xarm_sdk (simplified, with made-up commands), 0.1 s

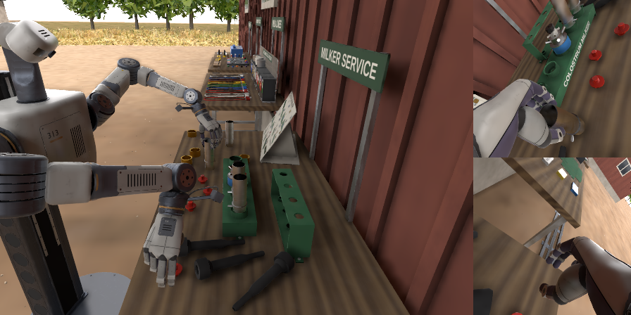R 540 -217 100, -11 -2 -99, 19 -98 0, 36, tips 15 21 125, 24 72 126, 6 72 125, -10 40 66, -22 39 59. L 410 483 125, 0 0 -100, -89 45 0, 39, tips 15 -19 125, 21 -73 126, 4 -73 126, -12 -72 122, -28 -73 109. Base. Camera 797 -680 641, -20 88 -43, 97 22 1
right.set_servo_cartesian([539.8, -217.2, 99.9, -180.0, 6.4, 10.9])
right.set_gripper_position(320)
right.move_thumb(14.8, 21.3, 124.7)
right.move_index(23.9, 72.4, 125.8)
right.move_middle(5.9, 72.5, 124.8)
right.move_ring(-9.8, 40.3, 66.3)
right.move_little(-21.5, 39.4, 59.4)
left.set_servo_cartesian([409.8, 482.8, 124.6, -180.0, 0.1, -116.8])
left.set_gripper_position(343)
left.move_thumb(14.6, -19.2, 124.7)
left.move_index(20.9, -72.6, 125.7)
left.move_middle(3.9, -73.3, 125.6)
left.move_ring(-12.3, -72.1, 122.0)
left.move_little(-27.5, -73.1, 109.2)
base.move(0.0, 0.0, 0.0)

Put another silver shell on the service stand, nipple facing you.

right.set_servo_cartesian([540.0, -217.5, 99.7, -180.0, 6.4, 10.9])
right.move_thumb(14.9, 20.7, 123.9)
right.move_index(23.9, 72.3, 125.8)
right.move_middle(5.9, 72.4, 124.8)
right.move_ring(-9.8, 40.4, 66.4)
right.move_little(-21.3, 39.4, 59.5)
left.set_servo_cartesian([409.9, 482.9, 124.7, -180.0, 0.1, -116.8])
left.set_gripper_position(210)
left.move_thumb(15.6, -28.1, 122.2)
left.move_index(20.9, -69.6, 124.3)
left.move_middle(3.9, -72.2, 124.1)
left.move_ring(-12.3, -69.5, 122.0)
left.move_little(-27.3, -71.5, 109.2)
